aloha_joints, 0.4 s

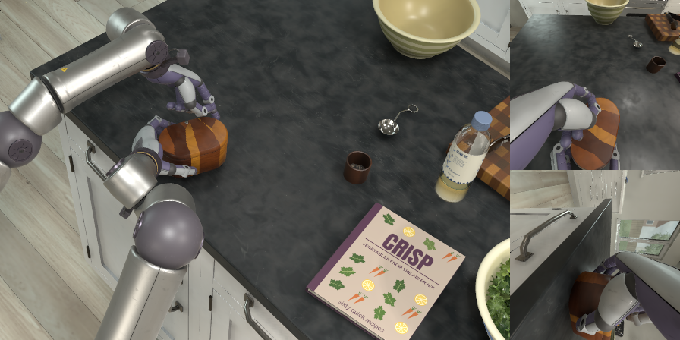R joints -20 36 118 -154 32 77, 603 -13 36, 71 -37 -60, 45 89 -2, 86, tips 18 3 137, 27 105 138, 5 105 138, -17 104 134. L joints -25 58 33 -4 74 38, 637 -30 101, -36 -47 -80, -91 0 41, 0, tips 36 -86 104, 29 -125 133, 5 -28 83, -11 -24 77. Camera -230 -565 1240, 57 26 -78, 49 -87 7
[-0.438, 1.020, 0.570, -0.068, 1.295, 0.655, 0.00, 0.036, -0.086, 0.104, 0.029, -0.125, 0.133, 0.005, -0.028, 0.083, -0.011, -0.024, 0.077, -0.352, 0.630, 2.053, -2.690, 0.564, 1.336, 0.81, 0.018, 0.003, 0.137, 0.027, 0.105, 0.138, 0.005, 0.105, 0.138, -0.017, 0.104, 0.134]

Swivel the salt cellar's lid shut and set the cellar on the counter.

[-0.435, 1.019, 0.589, -0.064, 1.278, 0.644, 0.00, 0.036, -0.086, 0.104, 0.029, -0.120, 0.134, 0.005, -0.028, 0.083, -0.011, -0.024, 0.077, -0.344, 0.637, 2.049, -2.712, 0.561, 1.345, 0.67, 0.014, 0.028, 0.136, 0.027, 0.093, 0.140, 0.005, 0.097, 0.137, -0.017, 0.100, 0.134]
